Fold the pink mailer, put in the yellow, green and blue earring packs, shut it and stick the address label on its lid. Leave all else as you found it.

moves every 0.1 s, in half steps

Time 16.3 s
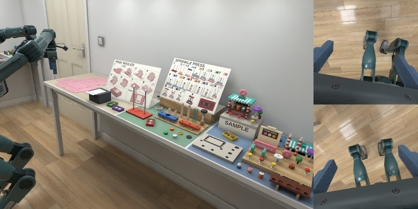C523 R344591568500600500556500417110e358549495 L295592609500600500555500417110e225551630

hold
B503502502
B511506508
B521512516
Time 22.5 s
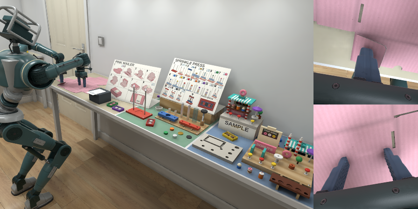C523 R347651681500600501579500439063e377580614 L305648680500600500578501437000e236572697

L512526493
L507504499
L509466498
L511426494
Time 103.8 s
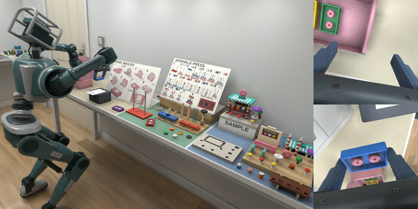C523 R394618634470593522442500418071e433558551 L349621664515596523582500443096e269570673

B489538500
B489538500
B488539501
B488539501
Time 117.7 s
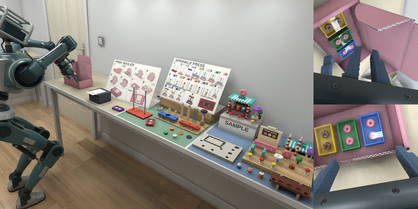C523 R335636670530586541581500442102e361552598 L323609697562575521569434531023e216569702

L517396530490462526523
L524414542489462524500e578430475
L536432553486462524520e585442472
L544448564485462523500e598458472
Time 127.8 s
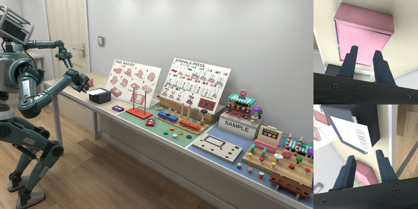C523 R389624589512565575456571445036e350617486 L314619706542586473554500584029e218576705

R508516509
R515532519
R519540523500498500500
R520540525500498500497
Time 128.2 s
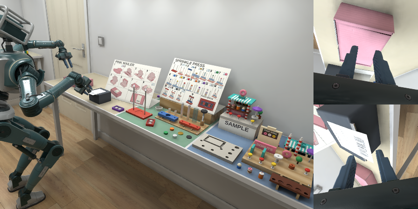C523 R391630592512565575456571445036e352614487 L314619706542586473554500584029e218576705

R520528525
R519512523500500500491
R510496512
R501486502500500500490
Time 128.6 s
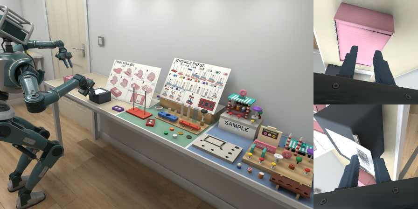C523 R395633596511566575456571444024e357610488 L314619706542587473554500584029e218576705

R499482498
R501484502500500500492
R503486503
R504486505500500500493
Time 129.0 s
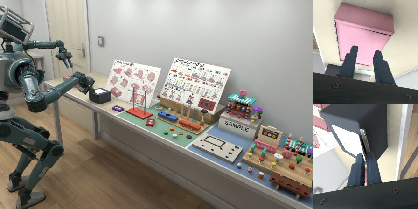C523 R395630597511566575456571444006e358610489 L314619706542586473554500584029e218576705

hold
R500498500
R500504500
hold
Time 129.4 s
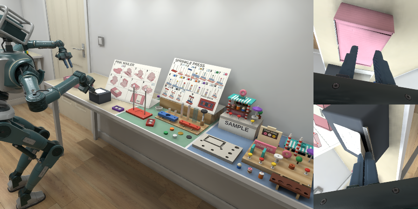C523 R395629597511566575456571444000e359609489 L314619706542586473554500584029e218576705

hold
R501486502
R504472505
R508464509
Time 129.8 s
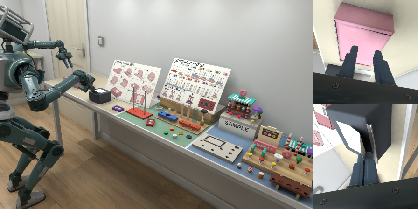C523 R395626597511566575456571444000e360608490 L314619706542586473554500584029e218576705

R509458511
R506450511
R503440513
R486434530
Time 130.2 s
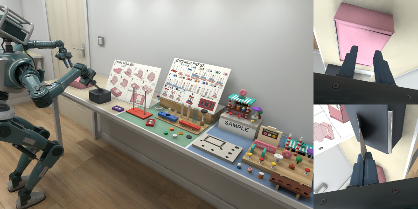C523 R397615600511566575456571444000e365603492 L314619706542587473554500584029e218576705

R462434551
R443458579
R434486600
R430500608502498499500
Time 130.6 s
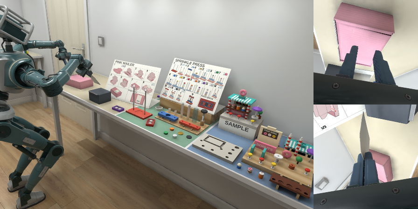C523 R385606615511566574456570444000e375590502 L314619706542587473554500584029e218576705

R429502609e550410591
R429502609e543404607
R430502608503498500500e532412618
R430504608e522424629
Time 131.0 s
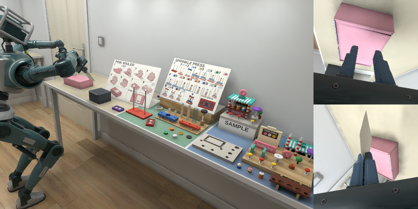C523 R370606639510566575457571444000e385570525 L314619706542587473554500584029e218576705

R430504608501496502500e510436636
R429500609500494500500e498450638
R429500609500494500500e487462637
R430502611503494500500e479472633
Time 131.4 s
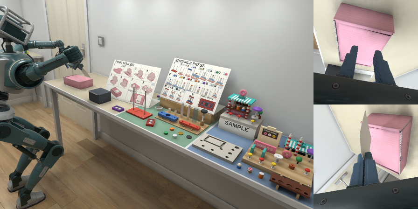C523 R354607662507566575459570442000e384558555 L314620706542587473554500584029e218577705

R432502609503494500500e470482628
R430500608e460490622
R435500601502496499500e457498609
R461500563502496499500e470500565
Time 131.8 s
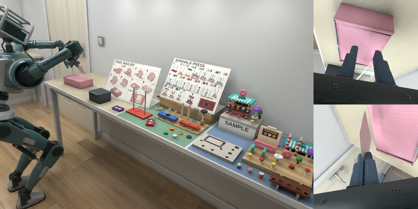C523 R338607685505566575461570441000e376556582 L314619706542587473554500584029e218576705

R489500522e491502520
hold
hold
hold
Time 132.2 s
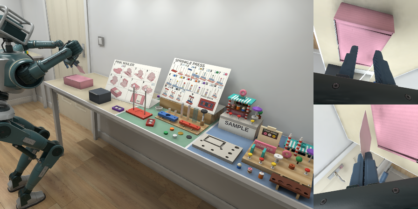C523 R337607688504565576461571441000e374556585 L314619706542587473554500584029e218576705

hold
R500534497500498500500 L521510491
R497564493500496500500 L543520483
R494568487 L552524481
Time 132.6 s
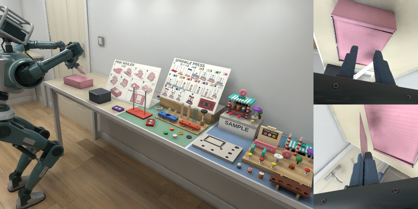C523 R336612687504565576462571440000e376559586 L317621705542586473554500584029e222576706

R490552485 L550522480
R489538483e505516506 L548522479500498500500
R491530486 L545522482
R494516492 L528512490
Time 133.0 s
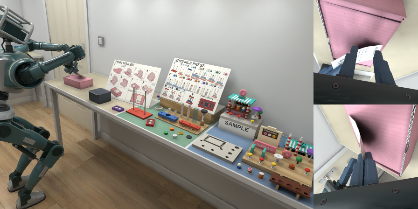C523 R334624684503565576462571440000e378564587 L329626700542587473553500585029e232577706

L510504497
R500500500
hold
hold
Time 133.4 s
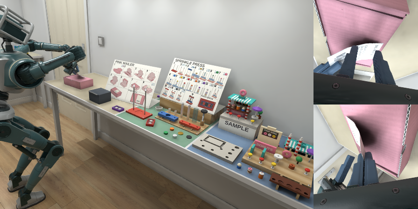C523 R334624683503565576462571440000e378565587 L331627700542587473553500585029e233577706

R500502500 L503502497
R500506500 L506504495
R499510498 L511506491
R497512497 L515508490
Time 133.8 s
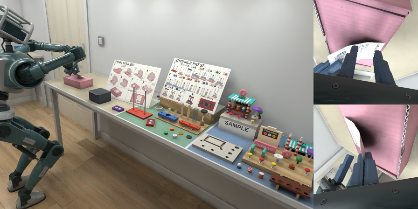C523 R334626683503565576462571440000e378565587 L332628699542587473553500585029e235577706

R497516497 L520512489
R497520497 L521514488
R497522497 L525520483
R499520496 L525528483
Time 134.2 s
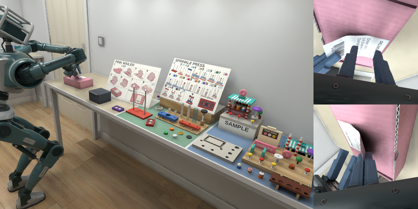C523 R333630682503565576462571440000e379568588 L337631696542587473553500585029e239578706

R500512497 L520530486
R500504500500500500512 L512526493
R503496503 L507516497
R499490506 L504514499
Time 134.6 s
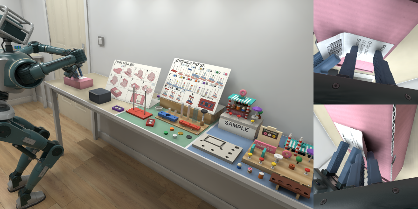C523 R334631682503565576462571440012e379569588 L340635694543586473553500585029e242579706

R495494494 L502512499
R488498482500500500506e499488493
R482496468 Le502496499
R477490462500500500511 L500510500
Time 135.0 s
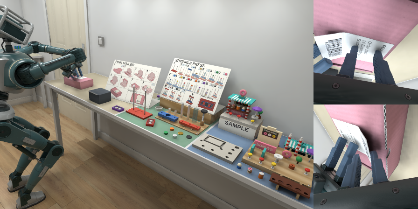C523 R332630680503565576463571440018e379567587 L340635694543586473553500585029e242579706

R478482464 L499498496
R483474470498500501513 L494486489
R492464471 L478482466
R501460466500500500513 L464490449
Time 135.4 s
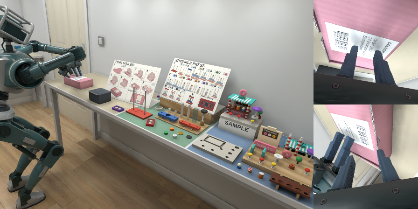C523 R328624671503566575462571440040e380563583 L338633690542587473553500585029e240577706

R509458464 L474508462
R518458462500500500514 L490518485
R521456462e505470439 L497520497
R519458464e501472440 L500516500
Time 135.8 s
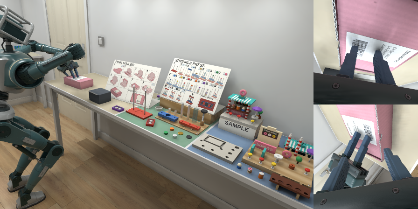C523 R331615663503565576462571440063e381558571 L335635685543586473553500585029e237577706

R512474477e501486463 L500512500507500497500
L500512500515500493500
L500510500511500494500
hold
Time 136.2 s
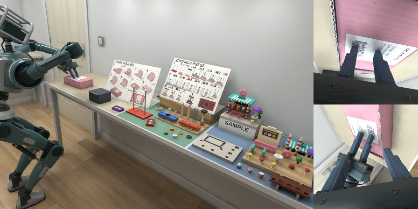C523 R333611660503565576462571440063e382556566 L335635685547586480553491584029e236576706

L500512500
hold
L500510500500500503500
L500498500492500506500
L497480503486500511513
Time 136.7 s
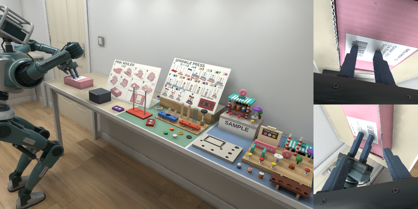C523 R333611660503565576462571440063e382556566 L334635685545586477553495585029e236576706

L485456510
L468442521497500503524
L448438532
L432438540500500500514e428486494
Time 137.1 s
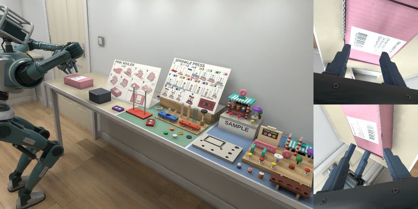C523 R333611660503565576462571440063e382556566 L329626688542587474553500585053e230574706

L417440544e420492490
L419446543e424500489
L449468529
L482490509
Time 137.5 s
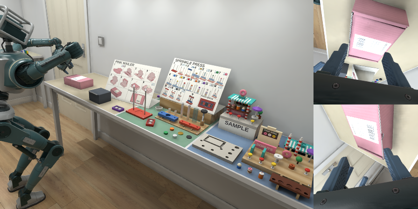C523 R332611660503565576462571440063e382556566 L312613697543587474553500585062e215574704

hold
hold
hold
hold
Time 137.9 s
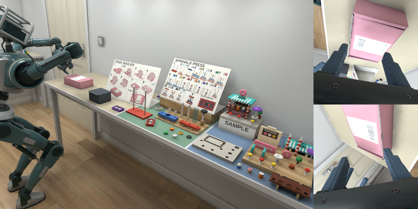C523 R333611660503565576462571440063e382556566 L312613697542587474553500585062e215574704

hold
hold
hold
hold
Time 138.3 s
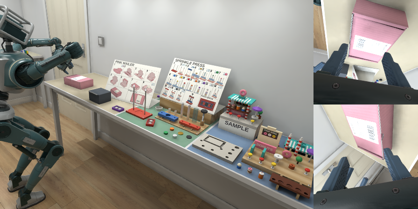C523 R333611660503565576462571440063e382556566 L312613697542587474553500585062e215574704

hold
hold
hold
hold
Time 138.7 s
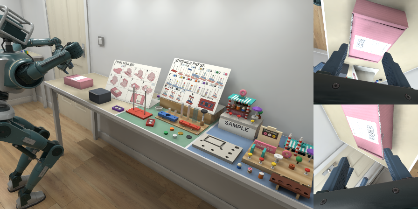C523 R333611660503565576462571440063e382556566 L312613697542587474553500585062e215574704

done
